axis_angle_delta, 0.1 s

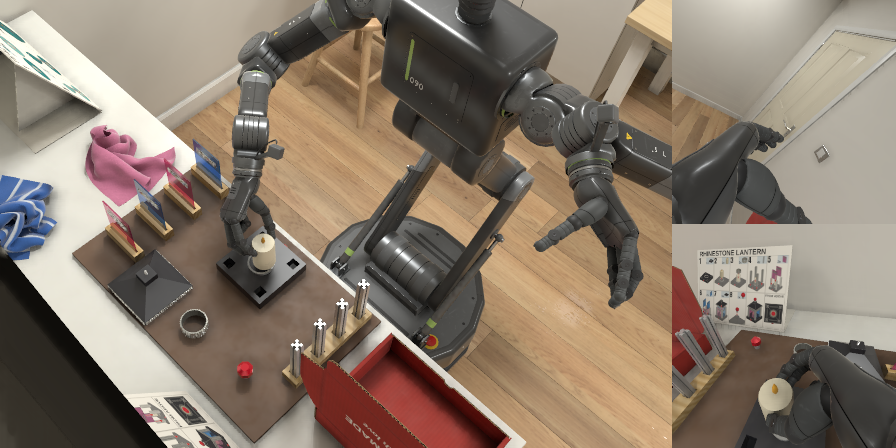R 470 -77 922, 0 63 -77, 100 1 0, 39, tips 15 19 124, 24 73 125, 6 72 125, -9 40 61, -20 37 58. L 365 460 1373, 98 11 -19, 12 -99 4, 96, tips 15 12 123, 21 -106 124, 4 -106 125, -13 -107 122, -28 -104 102. Base. Camera 969 537 2205, -42 -35 -84, -70 71 5

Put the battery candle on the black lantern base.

right position: -0.3 -0.8 -0.9; rotation: 0.13 0.78 0.62 0.2; gripper: 2.4; thumb: 0.2 2.3 -0.5; index: -0.1 -1.2 -0.2; middle: 0.0 -1.1 -0.3; ring: 0.0 0.0 0.0; little: 0.1 0.0 0.0
left position: 0.0 0.0 0.0; rotation: 0.42 0.54 0.73 0.1
base: 0.0 0.0 0.0
